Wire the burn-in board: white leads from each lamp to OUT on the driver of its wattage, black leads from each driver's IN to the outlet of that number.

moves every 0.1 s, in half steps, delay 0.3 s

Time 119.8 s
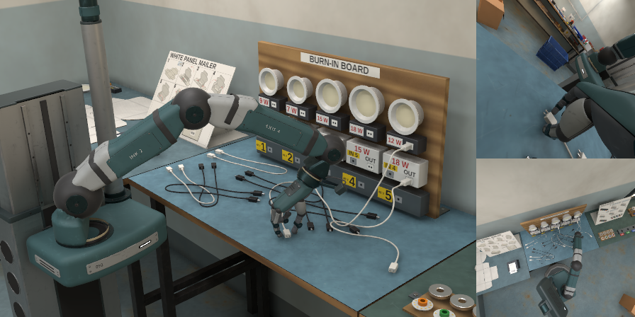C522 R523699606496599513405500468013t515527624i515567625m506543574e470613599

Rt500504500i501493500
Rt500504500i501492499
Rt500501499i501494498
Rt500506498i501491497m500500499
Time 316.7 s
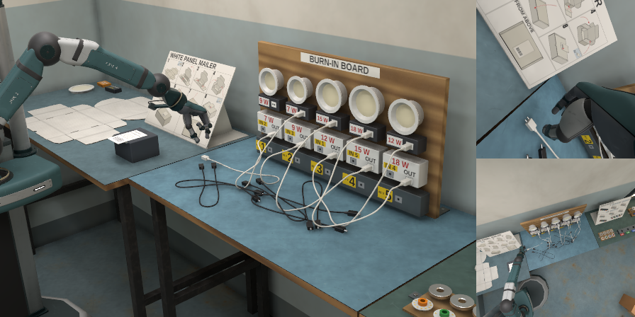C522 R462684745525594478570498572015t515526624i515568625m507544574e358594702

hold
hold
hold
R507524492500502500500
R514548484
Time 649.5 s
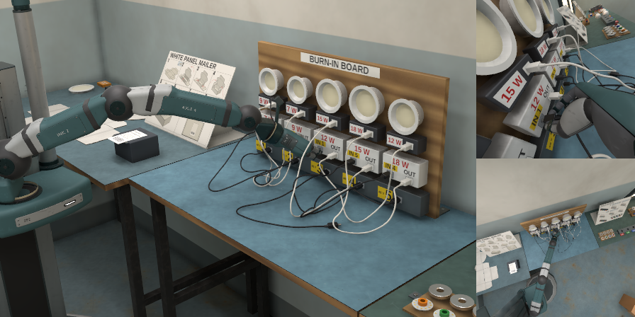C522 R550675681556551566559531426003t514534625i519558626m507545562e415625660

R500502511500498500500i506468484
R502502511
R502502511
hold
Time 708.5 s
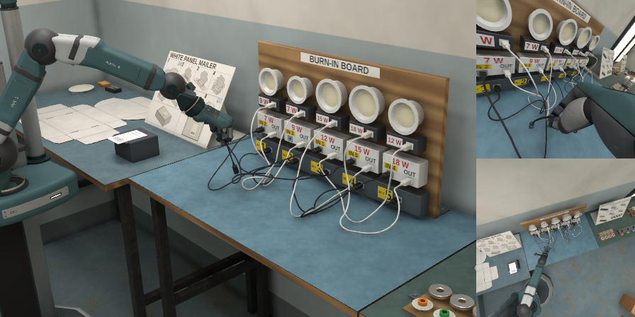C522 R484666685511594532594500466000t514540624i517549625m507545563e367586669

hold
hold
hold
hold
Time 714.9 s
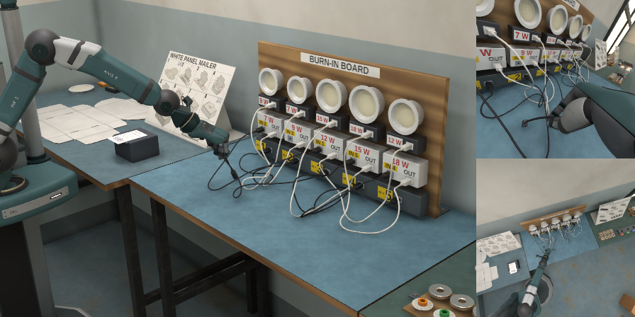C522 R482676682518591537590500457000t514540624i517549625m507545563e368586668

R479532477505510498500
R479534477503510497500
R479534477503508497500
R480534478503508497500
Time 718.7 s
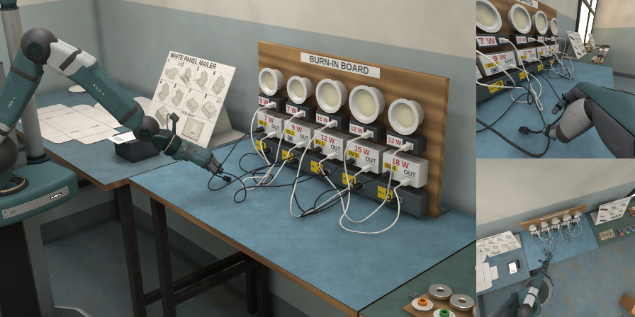C522 R475684676541577549577500436015t515526624i515568625m507544574e366585666

hold
hold
hold
hold
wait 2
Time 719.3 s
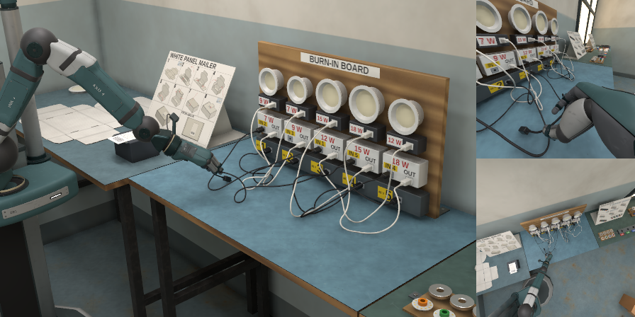C522 R475684676541577549577500436015t515526624i515568625m507544574e366585666

hold
Rt500488500i500512500
hold
hold
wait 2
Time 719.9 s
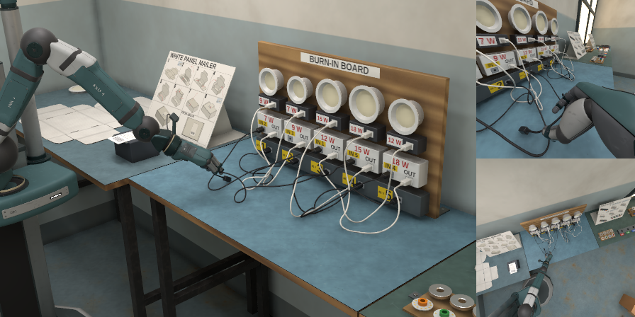C522 R475684676541577549577500436023t515521624i515574625m507544574e366585666

hold
R498500499492494504500
R498500499477482511500
R499500497467472515500
R499502497461466518500
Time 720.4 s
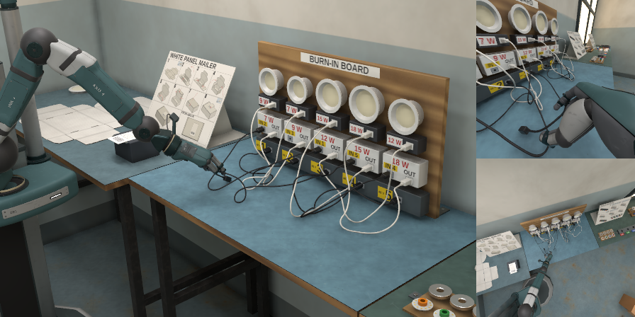C522 R475684676541577549577500436032t515514624i515580625m507544574e366585666

R498502499463464518500
R497500501466464517500
R497502501466462517500
R498502499466460517500
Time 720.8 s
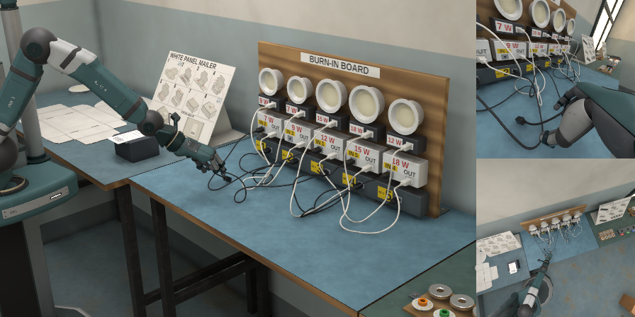C522 R474685676529587540585496448032t515514624i515580625m507544574e366585666

R498502499475468514500
hold
R500500500497496501500
R500500500
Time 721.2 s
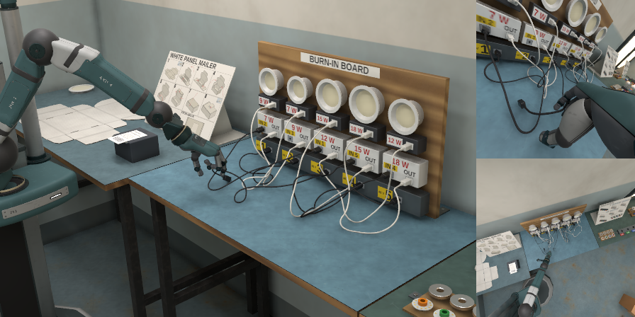C522 R473686675507598519597498477032t515514624i515580625m507544574e367586666

R500500500500500500500
hold
hold
hold
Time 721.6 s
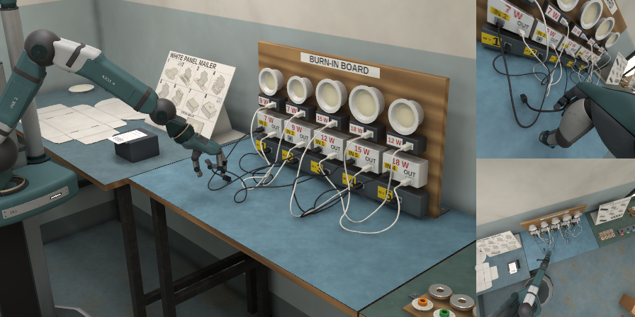C522 R472686674503599514599500484032t515514624i515580625m507544574e368586667

hold
hold
hold
hold
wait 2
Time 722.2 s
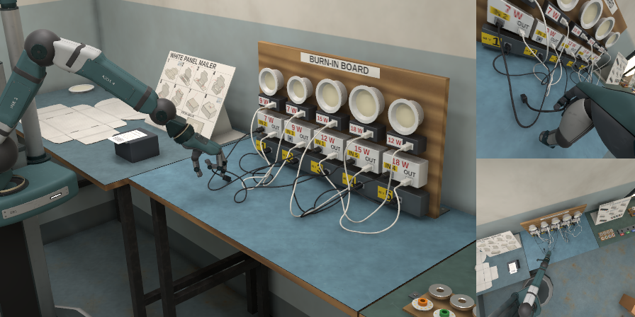C522 R472686674502599514599500484032t515514624i515580625m507544574e368586667

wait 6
Rt500488500i500511500
Rt500477500i500523500
Rt500476499i500523499
Rt501485498i501514498
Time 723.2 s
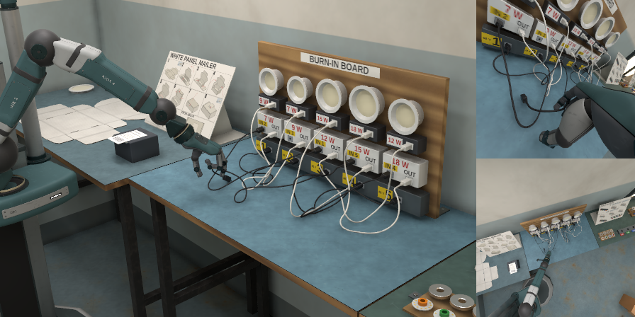C522 R472686674503599514599500484032t515514624i515580625m507544574e368586667

hold
hold
R500494500
R500486500
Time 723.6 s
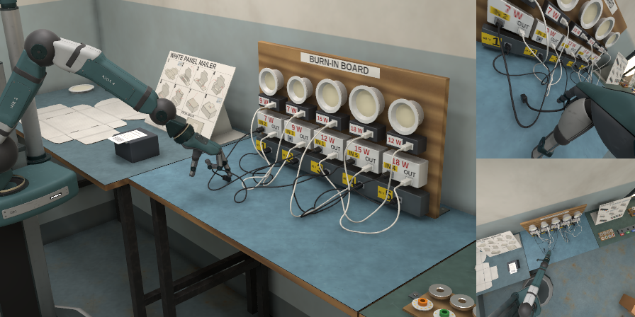C522 R472686674502599514599500484069t515490624i515604624m507544574e368586667

R500480500
R500478500
R500484500
R500492500
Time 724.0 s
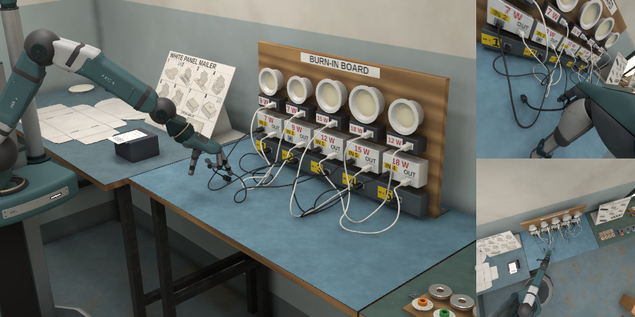C522 R472685674502599514599500484071t516488623i516605624m507544574e367586667

hold
hold
hold
hold
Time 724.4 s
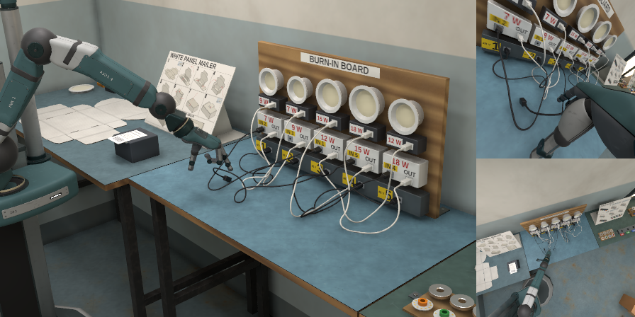C522 R472682674503599514599500484071t516488623i516605624m507544574e366585667

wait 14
R499490508514516503500t499516501i499489501
R500480517527534508500
R503480520533542510500t500514501i500486501
R508488520533542510500t500511500i500487500
R518504520531544509500t500513500i500487500
R529518519531544509500t500512500i500489500
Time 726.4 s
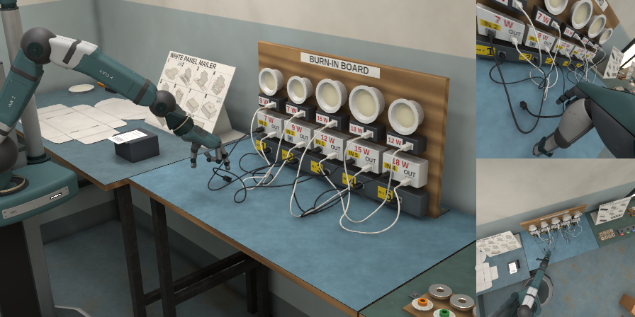C522 R472680676502598519597502477060t515496625i515598625m507544574e366585667

R538532518531544509500t500510500i500488500
R539536516527542508500t500509500i500488500
R524524509518528504500t500509500i500493500
Rt500502500i500495500
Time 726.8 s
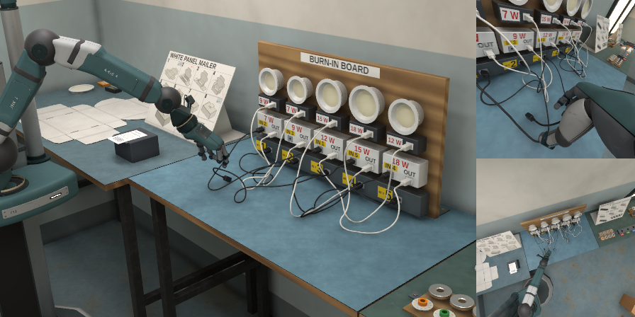C522 R476680681505590543583520448033t515514625i515581625m507544574e369587668

Rt500504500i500497500
R501500498t500503499i500495499
Rt501512497i501488497m500500498
R500500500t500504499i500496499m499500500
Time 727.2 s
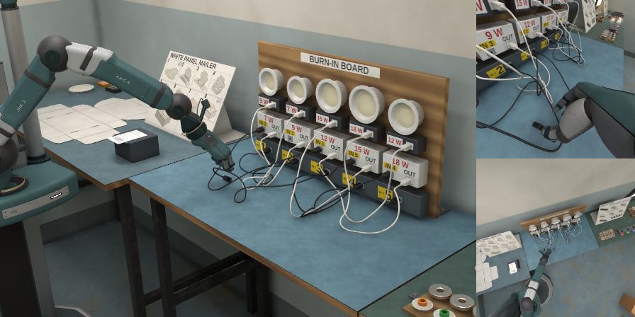C522 R482684684511584552570531435018t515524625i515570625m507544574e375591669

Rt500498501i500503501
Rm500500501
hold
Rt500499500
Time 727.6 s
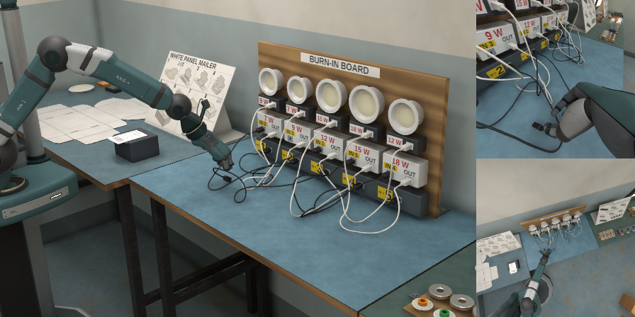C522 R482684684512584552570530435006t516531623i516561624m507544573e375591669

hold
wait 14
R503518510500498500500
R506536519500496500500
R507546522500496500500
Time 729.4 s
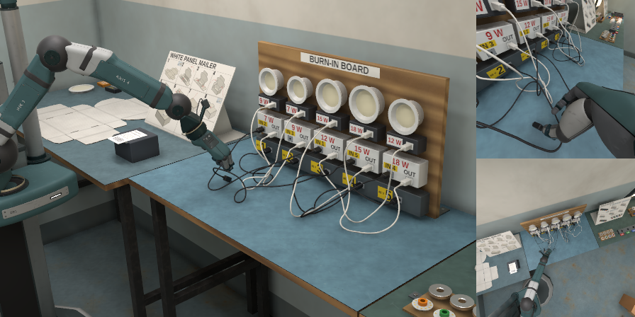C522 R482684684512584552570530435014t515526624i516567625m507544574e375591669

R505540521
R504532518500498500500
R503524514500498500500
R502520511500498500500
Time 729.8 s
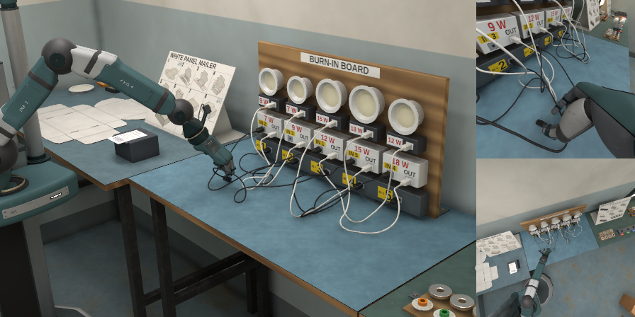C522 R482690687510585552571530437014t515526624i516567625m507544574e378594670

R502516511501498498500
R501512509
hold
hold
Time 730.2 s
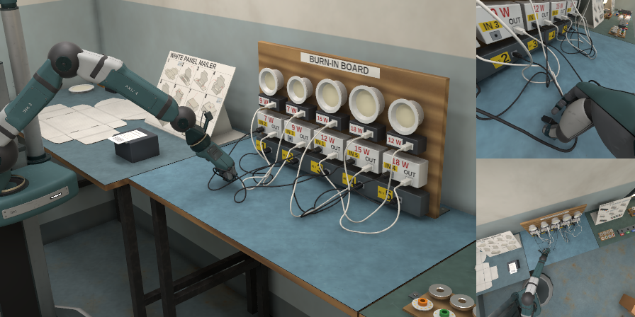C522 R483696690510584553572531438014t515526624i516567625m507544574e381596671

hold
hold
hold
hold
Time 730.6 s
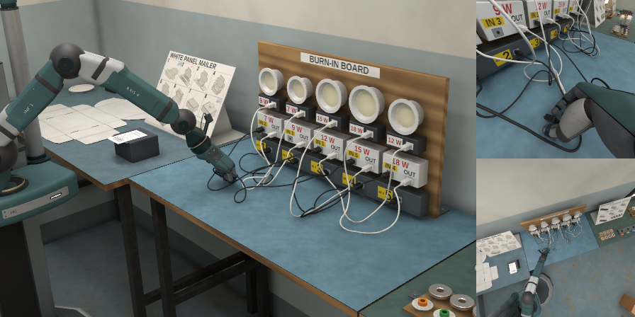C522 R483698691510584553573530438014t515526624i516567625m507544574e382597672

Rt500505500i500496500
hold
Rt500505500i500495500
Rt500504500i500495500
Rt500504500i500495500
Rt500504500i500495500
Rt500505500i501494500
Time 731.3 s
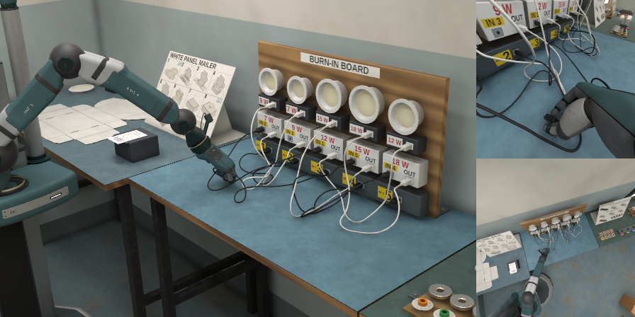C522 R483698691510584553573530438007t515531624i516562625m507544574e382597672

Rt500507498i501493498
Rt501515495i503485494m500500497
Rt502521492i504479491
Rt502520493m500500497
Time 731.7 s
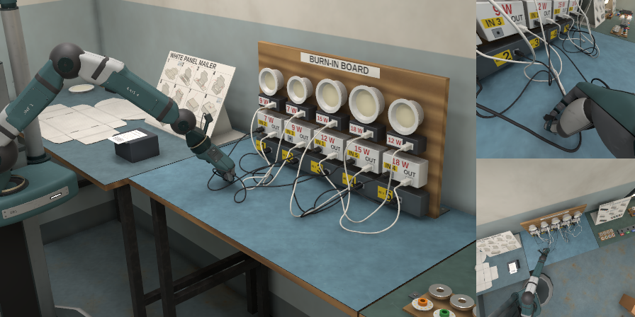C522 R483697691510584553573530438003t515534625i516559626m507544574e382597672

Ri501480492m500500497
R500494500m500500497
R500486500m500500497
R498476499
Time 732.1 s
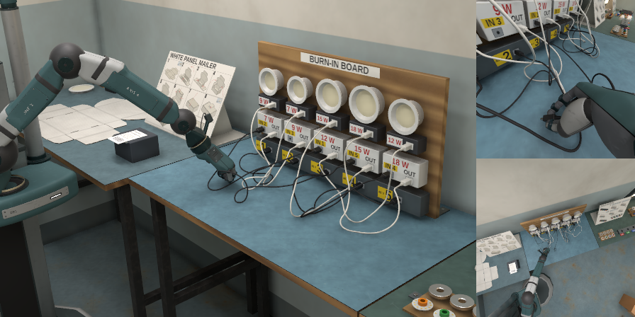C522 R483698691510584553573530438000t513537624i523557626m507544571e382597672

R497466497m500500497
R497458497
R497454497
R496464499m500500497
